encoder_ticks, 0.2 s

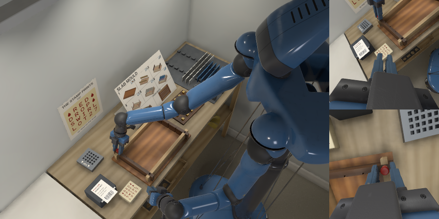R joints -9 41 43 13 -73 -49, 685 -71 89, 15 25 -96, 83 -56 -1, 28. L joints 26 2 117 53 -102 -97, 488 222 243, 44 -65 -62, -88 -17 -45, 10. Torso joints 806. Base. Camera 436 804 1580, 0 -62 -79, -100 -2 2
1947,2517,2536,2199,1214,1487,28,2344,2069,3382,2646,892,950,10,806,0,0,2048

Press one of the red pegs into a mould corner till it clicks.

1947,2517,2535,2199,1215,1487,0,2344,2069,3382,2645,893,949,10,806,0,0,2048
